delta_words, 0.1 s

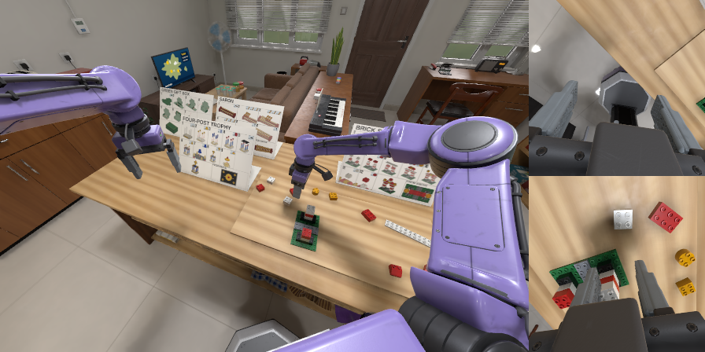R 138 535 460, 1 100 -1, 45 1 89, 45. L -300 337 367, 0 100 0, 97 0 25, 94. Base. Camera 672, 0 70 71, 100 0 0

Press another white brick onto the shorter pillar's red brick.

R left 30 down 38 away 32 tipaway 1 cw 6 L away 1 tipaway 0 B500500500
